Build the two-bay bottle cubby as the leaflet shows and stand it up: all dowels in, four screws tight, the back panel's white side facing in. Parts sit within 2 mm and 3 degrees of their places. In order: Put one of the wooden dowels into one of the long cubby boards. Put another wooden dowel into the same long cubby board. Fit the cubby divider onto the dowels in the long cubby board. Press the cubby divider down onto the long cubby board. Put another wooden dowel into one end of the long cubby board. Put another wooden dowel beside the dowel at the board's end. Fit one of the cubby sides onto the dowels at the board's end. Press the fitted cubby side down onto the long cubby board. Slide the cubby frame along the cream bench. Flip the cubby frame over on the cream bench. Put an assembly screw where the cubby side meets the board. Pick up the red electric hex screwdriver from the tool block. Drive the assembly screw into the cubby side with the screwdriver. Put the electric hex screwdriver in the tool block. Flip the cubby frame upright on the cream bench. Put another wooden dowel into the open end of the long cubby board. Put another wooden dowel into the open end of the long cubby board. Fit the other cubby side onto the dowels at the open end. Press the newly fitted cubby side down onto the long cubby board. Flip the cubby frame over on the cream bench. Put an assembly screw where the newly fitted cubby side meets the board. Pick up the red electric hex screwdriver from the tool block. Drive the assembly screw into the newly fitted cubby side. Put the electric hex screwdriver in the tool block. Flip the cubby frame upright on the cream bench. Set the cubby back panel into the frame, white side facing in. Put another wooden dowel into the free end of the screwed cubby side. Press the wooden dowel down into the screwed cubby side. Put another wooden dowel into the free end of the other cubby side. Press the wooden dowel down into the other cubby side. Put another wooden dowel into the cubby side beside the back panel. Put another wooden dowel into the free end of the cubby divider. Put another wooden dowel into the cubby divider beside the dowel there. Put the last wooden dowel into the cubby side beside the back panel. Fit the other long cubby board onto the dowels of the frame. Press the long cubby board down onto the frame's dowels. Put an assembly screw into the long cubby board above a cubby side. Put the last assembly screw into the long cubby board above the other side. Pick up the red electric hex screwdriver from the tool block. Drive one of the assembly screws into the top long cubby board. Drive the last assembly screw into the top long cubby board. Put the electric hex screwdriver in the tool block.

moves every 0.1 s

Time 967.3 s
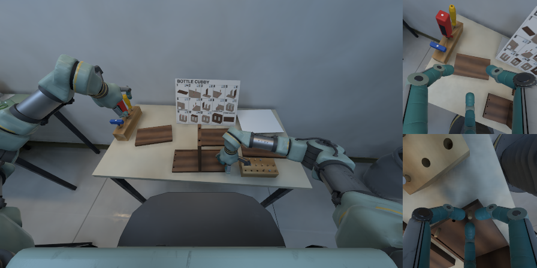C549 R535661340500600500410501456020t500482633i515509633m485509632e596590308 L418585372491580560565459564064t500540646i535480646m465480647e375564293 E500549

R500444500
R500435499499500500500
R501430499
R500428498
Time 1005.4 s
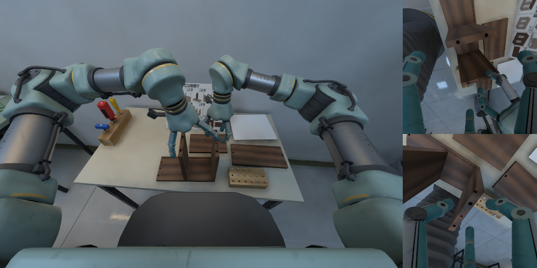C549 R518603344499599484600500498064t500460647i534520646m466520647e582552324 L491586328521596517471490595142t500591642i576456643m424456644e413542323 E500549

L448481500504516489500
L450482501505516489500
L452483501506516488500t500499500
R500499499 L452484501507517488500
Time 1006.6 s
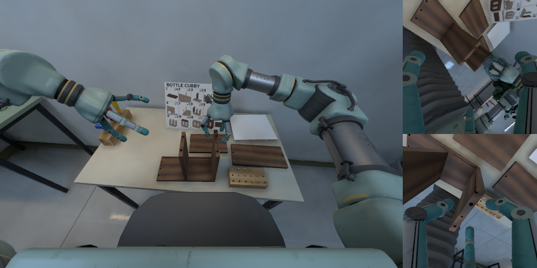C549 R518603344500599484600500498064t500460647i534520646m466520647e583552324 L449573331567573514517467593142t500588643i576456643m424456644e364554278 E500549

L469494503514515486500
L471495503514514485500
L473497502515514485500
L476499502515513485500
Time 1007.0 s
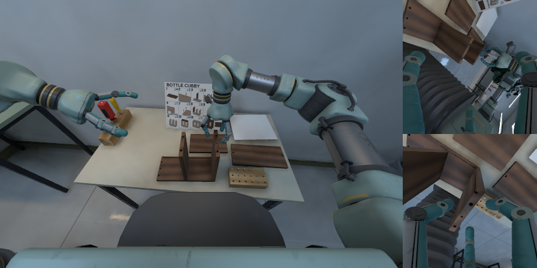C549 R518603344500599484600500498064t500460647i534520646m466520647e583552324 L440572332580559512524450583142t500588643i576456643m424456644e360556267 E500549

L479500502516513485500
L482501503517512485500
L485503503517511484500
L488505503517510485500
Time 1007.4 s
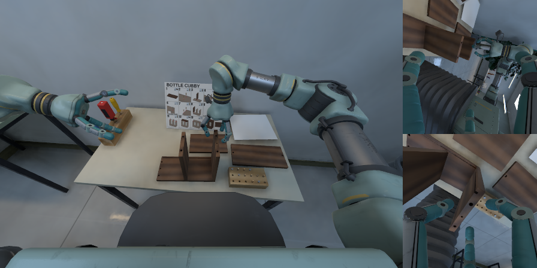C549 R518603344500599484600500498064t500460647i534520646m466520647e583552324 L435572333590542510524433570142t500588643i576456643m424456644e358558262 E500549

L491506502517509485500
L495508502518509485500
L498510502518508484500
L502513502519507484500
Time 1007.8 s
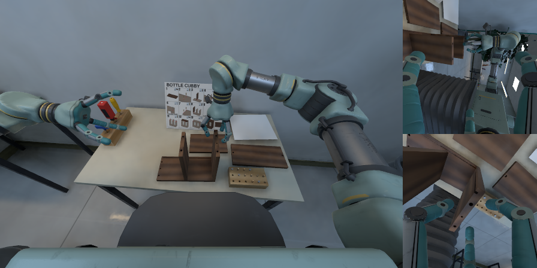C549 R518603344500599484600500498064t500460647i534520646m466520647e583552324 L433575334597525507517418554142t500588643i576456643m424456644e359561261 E500549

L505515503518506484500
L509518502518506484500
L513521502518505484500
L518525502518504484500
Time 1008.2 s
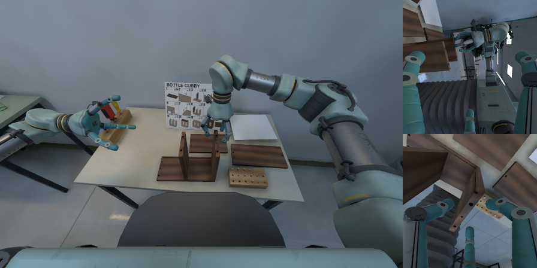C549 R518603344500599484600500498064t500460647i534520646m466520647e583552324 L435580335600506504504407536142t500588643i576456643m424456644e361569264 E500549

L523529502518503485500
L528534502518502485500
L532538502517501486500e524547518
Re498504501 L534538502514501487500e526546517
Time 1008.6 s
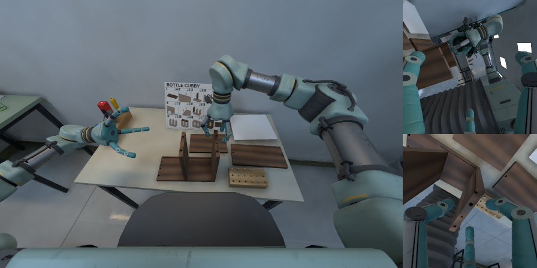C549 R518603344500599484600500498064t500460647i534520646m466520647e583552324 L444591336599489501489402518142t500588643i576456643m424456644e366582268 E500549

L534537501512500489500e527543516
L535539500510500491500e529542515
L536542500509500492500
L537543500507500493500
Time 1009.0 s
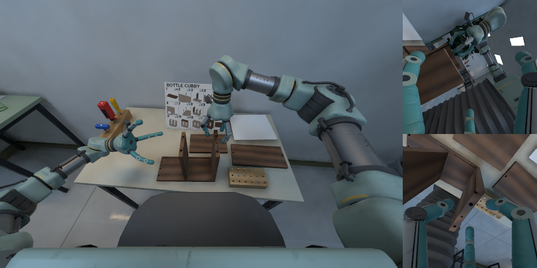C549 R518603344500599484600500498064t500460647i534520646m466520647e582553324 L454603337598478499479403507142t500588643i576456643m424456644e374595272 E500549

L537544500506500494500
L539548500505499496500
L541552499504499497500
L538549499503499498500
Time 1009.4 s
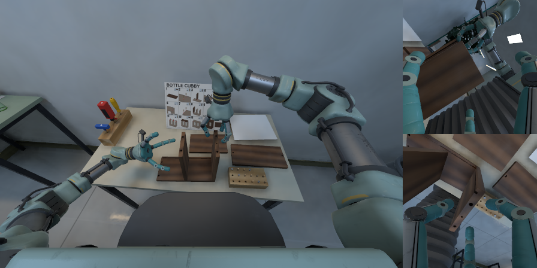C549 R518603344500599484600500498064t500460647i534520646m466520647e582553324 L466619337596473498473404502142t500588643i576456643m424456644e385608275 E500549

L532541499502500498500
L521526499
hold
hold
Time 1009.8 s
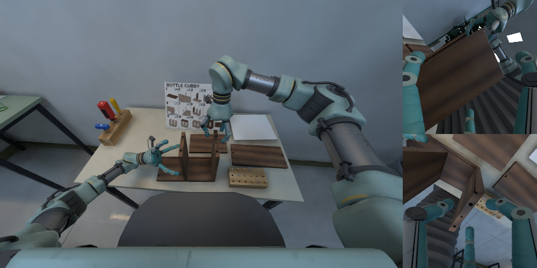C549 R518603344500599484600500498064t500460647i534520646m466520647e582553324 L472628337596472498472404501142t500588643i576456643m424456644e394615277 E500549

hold
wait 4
R503499499 L502498499
hold
hold
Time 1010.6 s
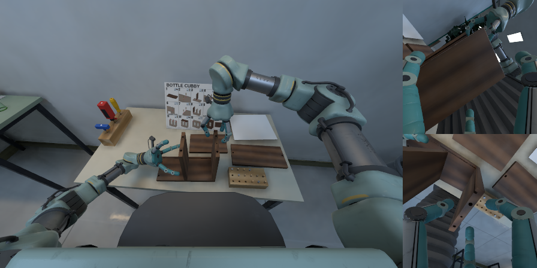C549 R519603344500599484600500498064t500460647i534520646m466520647e582553324 L472628337596472498472404501142t500588643i576456643m424456644e394615277 E500549

hold
hold
R503497498500500507500t500497500i503502500m497502500 L501498498
R504495498500501514500t500488500i510506500m490506500
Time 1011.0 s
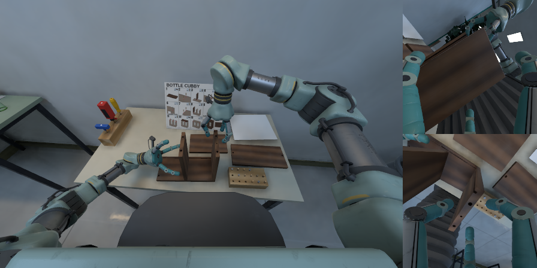C549 R519603344497599484600503498067t500458647i536521646m464520647e583553324 L473628337596472498472404501142t500588643i576456643m424456644e395615277 E500549

R507493498499501520500t500480500i517510500m483510500
R509493497499501522500t500475500i522513500m478513500
R511493497500501523500t500474500i524514500m476514500
R511494496500501524500t500477499i524514498m476514498
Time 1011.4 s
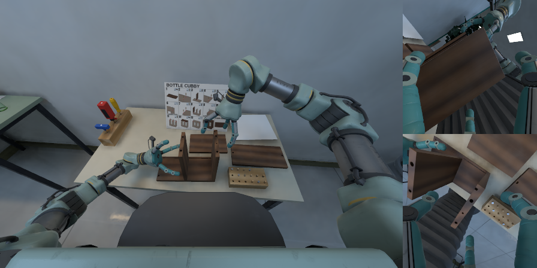C549 R520601343474595484596526497127t500428647i561536647m439535648e593561319 L472628337596472498472404501142t500588643i576456643m424456644e394615277 E500549

R512495496500501525500t500475493i524513492m476514492
R512496495500502526500t500475487i522513487m478513487
R513496495500502526500t500481488e530539471
R513497495501502526500t500489492
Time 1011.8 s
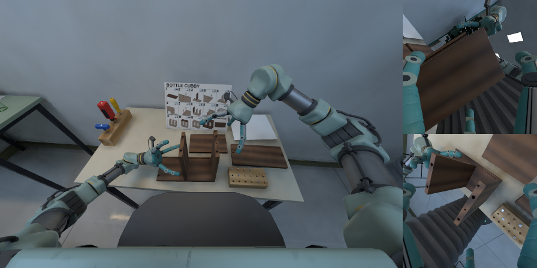C549 R523599342448584485586551495142t500400635i585549636m415549636e604571311 L472628337596472498472404501142t500588643i576456643m424456644e394615277 E500549

R512498495501502525500t500496497
R512499495501502525500t500500499
R511500495501502525500
R511501494501502526500t500501501
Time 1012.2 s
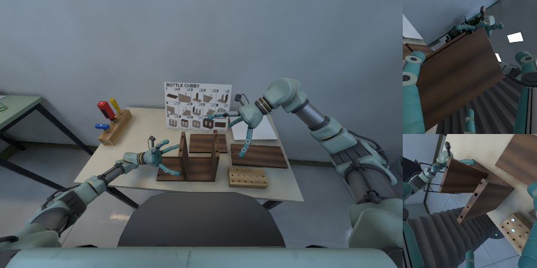C549 R526599341427568487568573495142t500399633i587551634m413551634e612583301 L472627337596472498472404501142t500588643i576456643m424456644e394615277 E500549

R510502494502503526500
R510503494502503526500
R508504495502503526500
R507505495501503526500
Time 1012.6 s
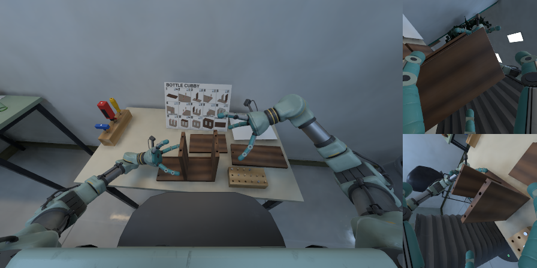C549 R528599340411545491545589495142t500399634i587551634m413551634e615594289 L472627337596472498472404501142t500588643i576456643m424456644e394615277 E500549

R506507495501503525500
R504509495502503525500
R503511494502503525500
R501513495502503525500
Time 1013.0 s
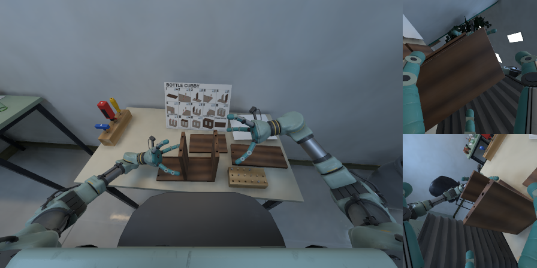C549 R529601339402519494520598496142t500399634i587551634m413551634e614605280 L472627337596472498472404501142t500588643i576456643m424456644e394615277 E500549

R499515495502504525500
R498517496502504524500
R495520495502504524500
R491523496502504523500
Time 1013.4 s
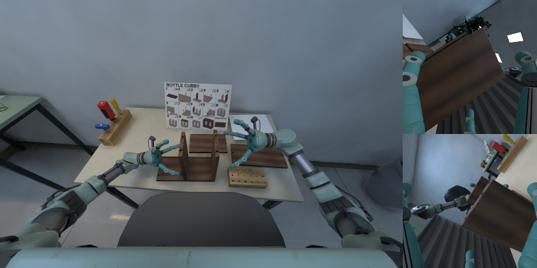C549 R529606338400493498493600498142t500399634i587551634m413551634e608616272 L472627337596472498472404501142t500588643i576456643m424456644e394615277 E500549

R487527496502504522500
R485528497501504519500
R488521497501503513500
R492512498
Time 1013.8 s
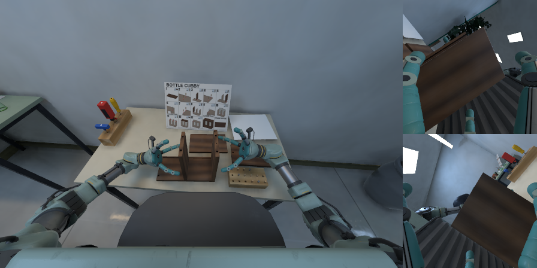C549 R525614337404474502474597500142t500399634i587551634m413551634e598625267 L472627337596472498472404501142t500588643i576456643m424456644e394615277 E500549

hold
R499500499500500501500
hold
hold
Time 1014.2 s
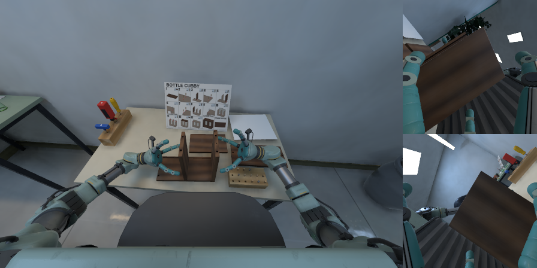C549 R524615337404472502472596501142t500399634i587551634m413551634e596626267 L472627337596472498472404501142t500588643i576456643m424456644e394615277 E500549

R494503500 L506504498500499501500
R488508500500499500500 L512509498
R483512500 L517513498
R483513500t500503502i497498502m503498502 L518514499
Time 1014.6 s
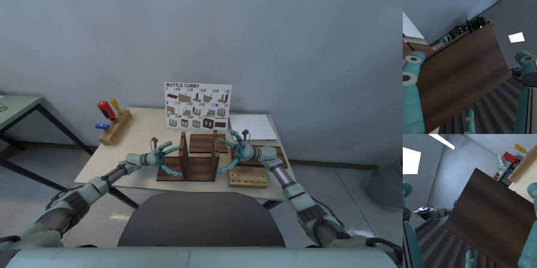C549 R521617338404472502472596500142t500399634i587551634m413551634e594627268 L476630337596473499473404501142t500588643i576456643m424456644e396616277 E500549

R488510500t500508504i491494506m508495505 L514510499
R494507499t500504503i497498503m502498502 Li498501501m502501501
R500504499t500504503i498499502m503498503 Lt500494502i491505504m509505504
R502503498i499500502m502499502 L501501499t500497502i496502502m505503502
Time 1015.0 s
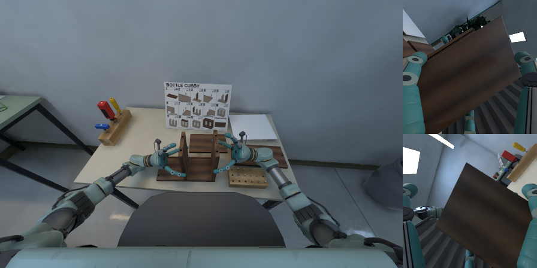C549 R519620338404472501472596500142t500405638i583548638m417548638e592628269 L479633337596473499473404500142t500585644i573458645m428459646e399618278 E500549

R502502498t500503503i497498503m503498503 L500501499t500496503i497502502m503502502
R502502498t500504503i497498503m504498503 L501501499i502498499m503502501
R501502499t500504503i495497504m504498503 L501501499t500497501
R501502499t500508505i499500500m507496505 L501502499t500495501m505503500
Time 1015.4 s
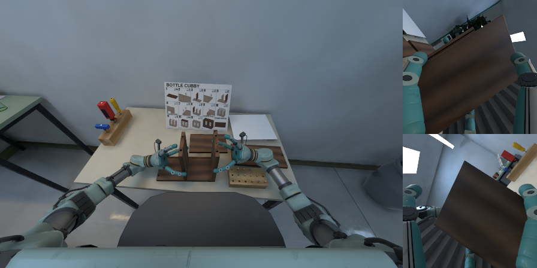C549 R519621338404472502472596500142t500409642i580545641m421545641e592628269 L479633337596473499473404500142t500582646i574457645m431461647e399618278 E500549

R500502499t500504503m504498503 Lt500495500m500499500
Rt500507504m499501499 L501502499t500492500
R499502499t500503501i493497504m506497503 Lt500495502i493504504m509503503
Rt500512503i479488509m521489507 L501501499t500486504i478513507m525514505
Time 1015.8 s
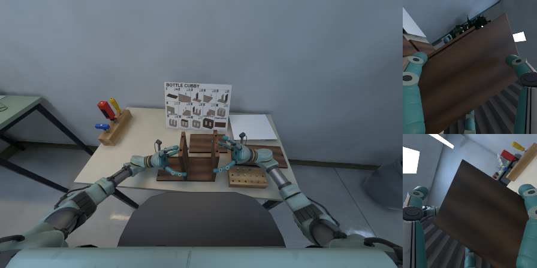C549 R519622338404472501472596500142t500417646i579545641m423543643e592628269 L479634337596473499473404501142t500574648i573458645m432462647e400619278 E500549

R499502499t500524505i462479511m539479510 L501501499t500474504i460523507m543524502
R499501499t500529505i455476509m546476508 L501501499t500469502i452526504m549527499
R498500499t500528503i447474506m553474504 L501500499t500471500i446527501m555527496
Rt500523500i442474503m559475501 Lt500473498i440527497m562527491
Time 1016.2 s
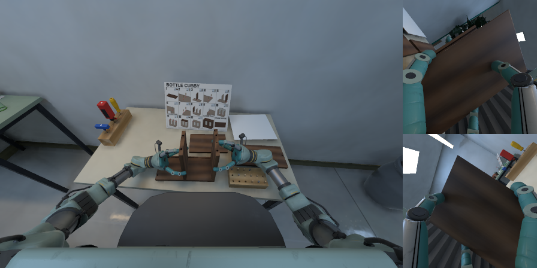C549 R519623337404472502472596500132t500442651i577534644m426531645e591628268 L479635336596472499472404501115t500550651i569471648m434475648e401619278 E500549

Rt500520499i440475502m560477500 L502499498
R499496498m560479500 L502496499
R499494499i441477502 L502494499
R499492499i440478502m560481500 L502493499
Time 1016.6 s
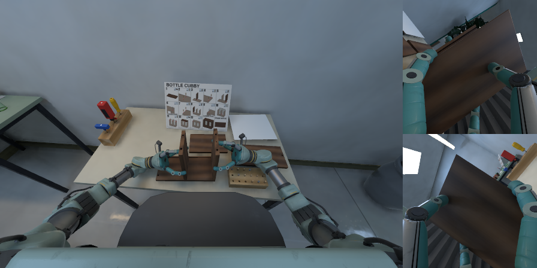C549 R519623337404471502471596500125t500449651i576530644m426526646e591628268 L479635336595470499470405501110t500545651i569472648m434477648e401620278 E500549

Rm560481499 L501493499
L501495499
hold
hold
R499492499499500498500 L501493499499500504500
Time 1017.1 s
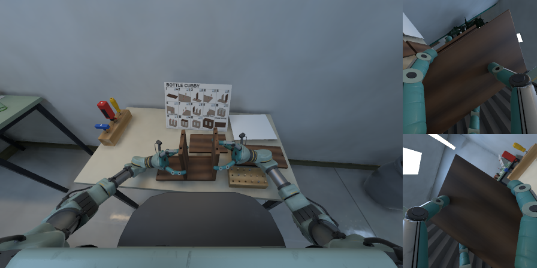C549 R519622338404471502471596500123t500451651i576529644m426525646e591628268 L479634336595470499470405501110t500545651i569473648m434477648e401619278 E500549

R499487500497500498500 L501488500497500504500e489491502
R499479502493500498500e501499500 L501479500494500504500
R499473504489500499500e502499500 L501473500490500503500
R498469507484500499500 L500468500485500503500
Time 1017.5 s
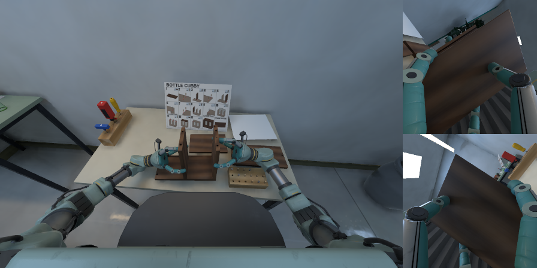C549 R519618338404471503470595495123t500451651i576529644m426525646e591628268 L479629336595470500470405506110t500545651i569473648m434477648e397617277 E500549

R498468509480500500500 L499467500480501503500
R497471510477500501500 L498468501477501503500t500484498
R497476510476501501500 L498473501476501503500
R496485509476501502500 L497481501476501503500
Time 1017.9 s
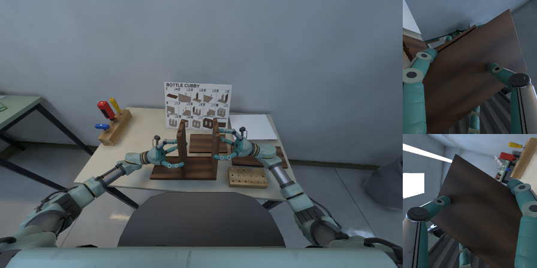C549 R519609342405470510468591474121t500453651i576528644m427525646e592628267 L478620338595471507470409527109t500544651i570474648m435478648e391614274 E500549

R496493509476502503500 L496489501476501502500
R495500508476502504500 L495495501476501502500
R495503508475503504500 L495498501476501502500i439520497
R494503507475503504500 L494498501476501502500
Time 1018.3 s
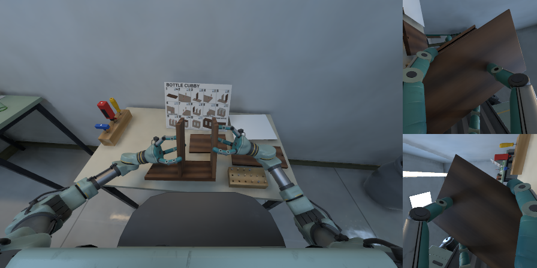C549 R517609345407470520464580452118t500458650i577527644m427524646e592629265 L477618339595473514470419550107t500542651i570475647m435479649e387611273 E500549

R494503507475504505500t500503500 L493499500476500501500
R493504506476505506500 L492499500476500501500
R493506505476506506500 L492499500475500501500t500488498
R493508504476507506500 L491499500475501501500
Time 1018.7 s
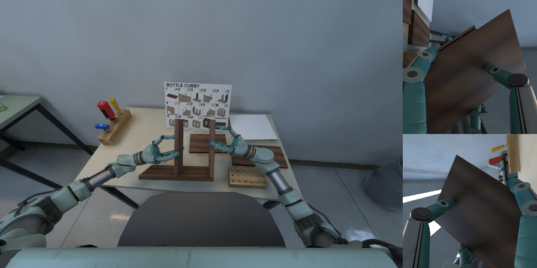C549 R515611348409472532458563435116t500460650i577526644m427524646e591631262 L474618340595477521469435569105t500540651i570477648m435480648e383608271 E500549

R493508503475508506500 L491499500475501501500
R493509502475508505500m559484499 L490499500475500501500
R493508502475509505500 L490499500475500501500e484478502
R493509501475509505500 L489499500475500501500
